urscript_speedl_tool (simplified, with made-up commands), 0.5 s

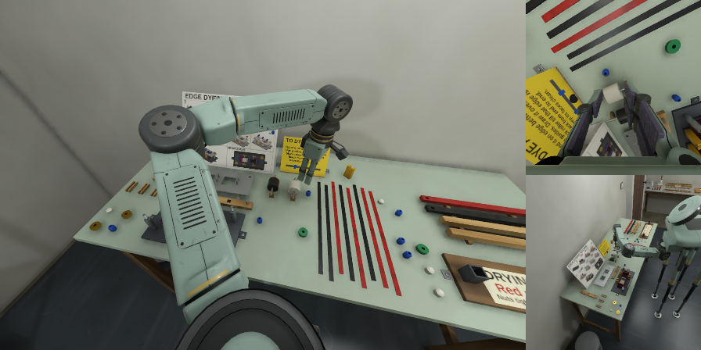R 153 430 448, -6 100 3, -60 -1 -80, 36. Base. Camera 552, 0 70 72, 100 0 0

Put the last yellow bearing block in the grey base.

speedl(in_tool([0.105, -0.220, -0.009, 0.03, -0.03, 0.28]), a=5)
rq_move(179)
set_base([0.000, 0.000, 0.000])
